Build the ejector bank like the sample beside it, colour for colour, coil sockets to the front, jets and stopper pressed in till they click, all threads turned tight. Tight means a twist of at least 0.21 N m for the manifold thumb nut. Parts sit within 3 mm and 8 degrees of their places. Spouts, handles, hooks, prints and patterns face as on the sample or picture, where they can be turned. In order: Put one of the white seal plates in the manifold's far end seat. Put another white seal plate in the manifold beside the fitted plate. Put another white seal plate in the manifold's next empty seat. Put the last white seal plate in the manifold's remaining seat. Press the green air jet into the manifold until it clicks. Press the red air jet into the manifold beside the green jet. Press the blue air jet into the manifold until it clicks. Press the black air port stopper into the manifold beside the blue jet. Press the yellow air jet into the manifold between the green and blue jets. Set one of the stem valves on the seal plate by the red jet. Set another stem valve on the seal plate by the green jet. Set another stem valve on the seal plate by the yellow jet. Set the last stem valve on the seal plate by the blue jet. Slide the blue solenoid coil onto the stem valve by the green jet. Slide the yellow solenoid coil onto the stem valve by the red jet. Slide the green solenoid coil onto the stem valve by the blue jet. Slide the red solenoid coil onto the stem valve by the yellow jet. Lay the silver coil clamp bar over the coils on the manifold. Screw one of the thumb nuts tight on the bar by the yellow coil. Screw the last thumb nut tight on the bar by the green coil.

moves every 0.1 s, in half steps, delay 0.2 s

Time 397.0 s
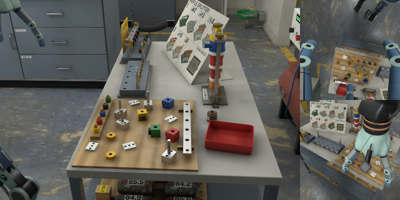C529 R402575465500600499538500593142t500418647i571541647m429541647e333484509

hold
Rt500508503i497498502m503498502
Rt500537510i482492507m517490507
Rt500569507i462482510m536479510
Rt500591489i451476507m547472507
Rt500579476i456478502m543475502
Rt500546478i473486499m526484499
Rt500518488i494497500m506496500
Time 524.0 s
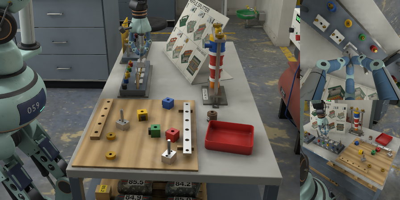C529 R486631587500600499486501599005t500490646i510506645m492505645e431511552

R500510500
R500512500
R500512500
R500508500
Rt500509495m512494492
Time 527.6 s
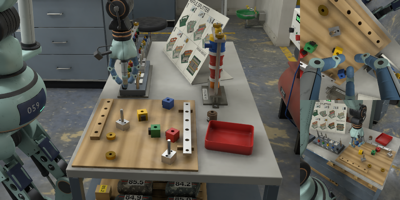C529 R473625503500600500492500600024t500480646i517509646m483510646e417498515

R494538460
R497526486499502498500
R499514498
hold
hold
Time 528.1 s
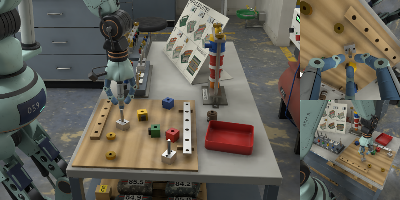C529 R471635487500600500492500600024t500480646i517509646m483510646e422503507

hold
R500508500
R500518500
R500526500
R500530500500498500500
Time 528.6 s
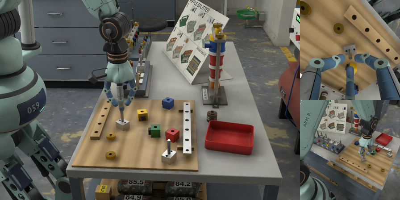C529 R471636488500600500493500600024t500480646i517509646m483510646e423503506

R500526500
R500520500
R500510500
hold
hold
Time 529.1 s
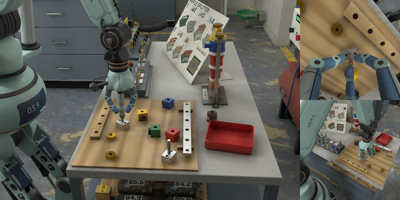C529 R471643487500600500492500600024t500480646i517509646m483510646e427507505

Rt500505500i496498500m504497500
Rt500503500i499500500m501499500
Rt500504499i494497498m506496498
Rt500504500i496498500m504498500
hold
Rt500503501i498499501m502499501
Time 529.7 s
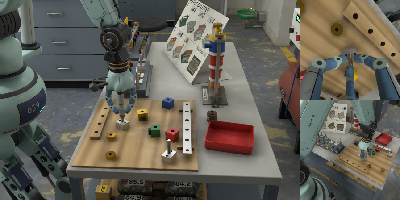C529 R471643488500600500492500600018t500483646i515508646m485509646e427507505

Rt500504501i497498501m503498501
Rt500502499i497498498m503498498
Rt500507497i491495495m509495495
Rt500507496i490494494m510494494
Ri491495496m509495496
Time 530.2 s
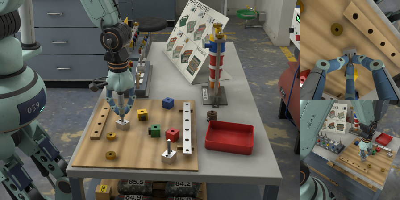C529 R471643488500600500492500600008t500488647i511506647m490506647e427507505

hold
hold
hold
R500484500
R500464504500502500500
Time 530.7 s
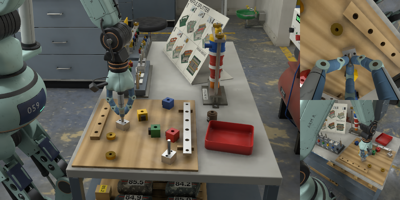C529 R471643488500600500492500600005t500489646i510505646m491505646e427507505

R503440519500506500500
R506424536500512500500
R510422559501518502500t500508496i489494494m510494494
R513430577501524502500t500509496i488494493m511493493
R515440590500528500500t500509495i488493492m512493492
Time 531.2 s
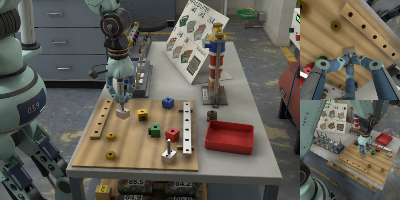C529 R472631491500600500497500600005t500489646i510505646m491505646e420501509

R515452597500530500500
R514462600501530502500
R516468603501532502500
R519474604503532501500
R517478605503532501500
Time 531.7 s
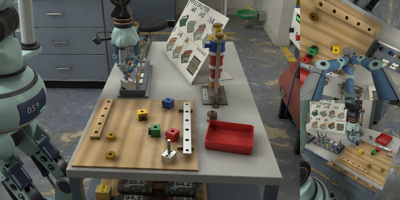C529 R475616516500600500522501598005t500489646i509505646m492505646e412494520

R517484605501532502500
R516488608500534500500
R517496609502534499500
R516506608503532501500
R518524602503532501500
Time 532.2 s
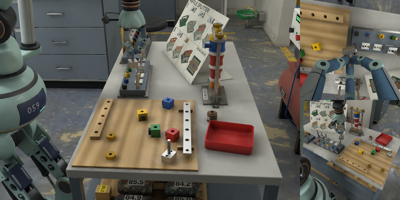C529 R480611544499600500550501586005t500489646i509505646m492505646e414495529

R515542594502530499500
R513562573502522499500
R507574551502516499500
R503566526
R502546508500504500500i488494493m511493493
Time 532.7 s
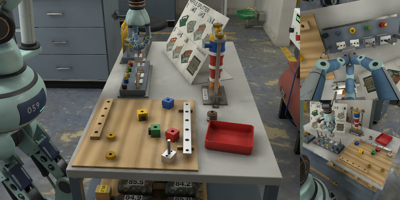C529 R484619570499600500572500570005t500489646i509504646m492505646e423502541

R500522500
hold
hold
hold
R500500500
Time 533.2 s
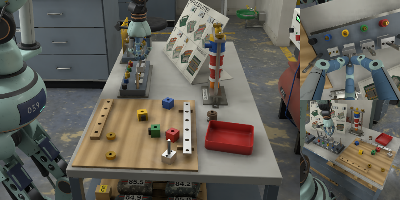C529 R485629574499600501575500566005t500489646i509505646m492504646e429508544

R500504500
R499508498501500502500
R499510498
R499510498
R500508500
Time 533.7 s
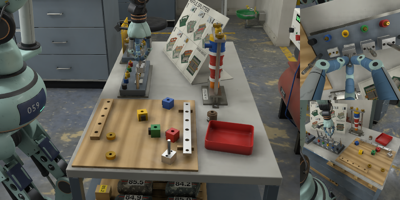C529 R485631573498600501575501567005t500489646i509505646m492504646e429508544

R500510500
R500512500
R500514500
R500510500
hold
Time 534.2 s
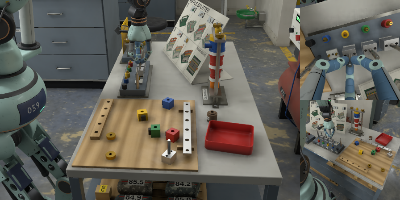C529 R485634573498600501575500567005t500489646i509505646m492504646e431509545

hold
R500502500t500507496i491495495m508495495
Rt500502499i497498499m503498499
Rt500499500i501501500m499501500
Rt500497500i503502500m497502500
Rt500496500i503502500m496502500
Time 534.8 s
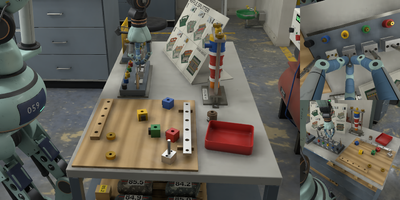C529 R485635573498600501575500567005t500489646i510504646m491504646e432510545

hold
Ri502501500m497502500
Ri502502500m498502500
R500496500t500499500
R500484500m498501501
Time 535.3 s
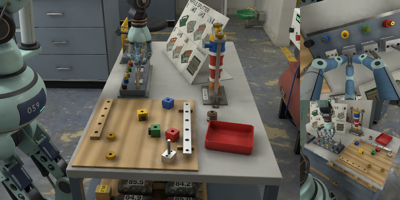C529 R485635573498600501575500567014t500484646i513507646m487507646e432510545

R502470495t500499501
R503458473
R509452447500502500500t500497500i503502500m497502500
R514464422t500497500
R518478404500502500500
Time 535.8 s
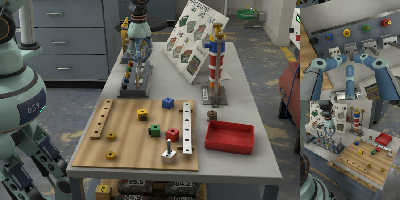C529 R485629571499600501575500567018t500483647i515508646m485508647e429507543

R518488396500502500500
R516494397500504500500
R519498398
R519500398497502499500
R518502396497502499500
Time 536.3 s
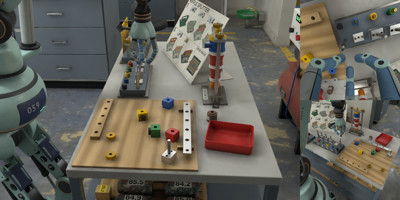C529 R489623546499600502576500565024t500480647i518510646m482510646e426503531

R518504396
R518504396497502499500
R518504396497504499500
R518506396
R518506396500502500500
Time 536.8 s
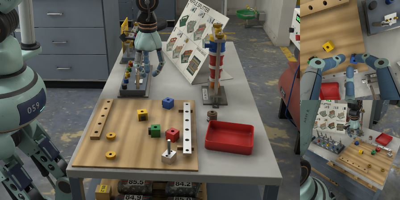C529 R494623518499600501577500563024t500480647i518510646m482510646e428505520

R518506396500502500500
R519506398499504498500
R519506398
R519508398497502499500
R518510396
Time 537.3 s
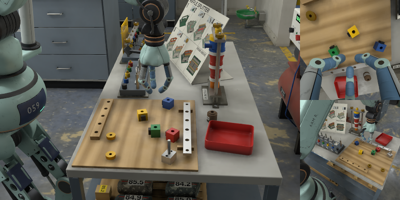C529 R499625489499600501579500561024t500480647i518510646m482510646e432511508

R516512397499502498500
R517516399499504498500
R517518399
R517524406
R515530416499502498500
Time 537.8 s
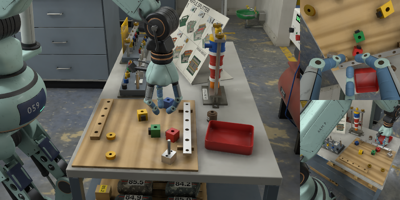C529 R503628461500600501580500559024t500480647i518510646m482510646e436521495

R511532441
R506526469
R501516490
hold
R500500500498500501500
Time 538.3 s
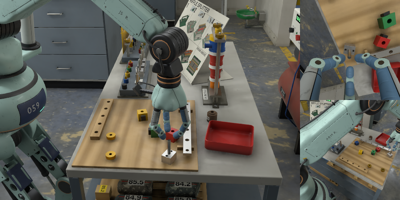C529 R506635443500600501581500558024t500480647i518510646m482510646e440534485

hold
hold
R499510503500502500500
R499518503
R501526502500502500500
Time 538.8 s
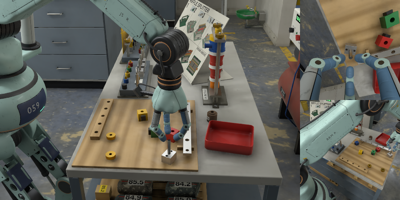C529 R506635442500600500581500558024t500480647i518510646m482510646e440535485

R500528500
R500526500
R500520500
R500510500
hold
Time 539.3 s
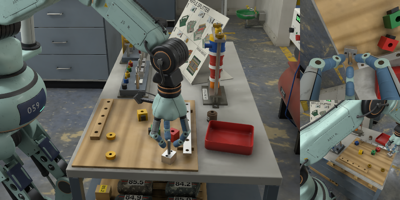C529 R506642443500600500582500557024t500480647i518510646m482510646e442538484

R500500500t500505500i496498500m505497500
Ri491495500m509495500
Rt500505500m504498500
Rt500505500i496498500m505497500
Rt500505500i497499500m503498500
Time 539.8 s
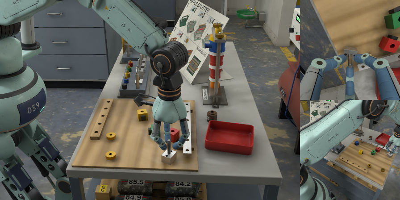C529 R506643443500600500582500557017t500484647i515508646m486508647e442539484

Rt500502499i497498498m504497498
Rt500504497i492495495m508495495
Rt500505496i491495494m509495494
Rt500507496i491495495m509496495
Rt500507497
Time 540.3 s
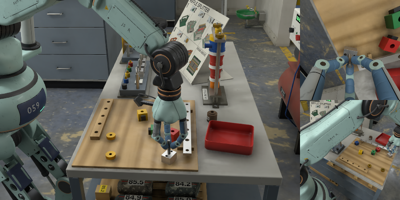C529 R506643443500600500582500557007t500488646i509505646m490505646e442539484

Rm509496496
hold
Rt500507497i491495495m510495495
R500498500i490494495
R498486505m510495494
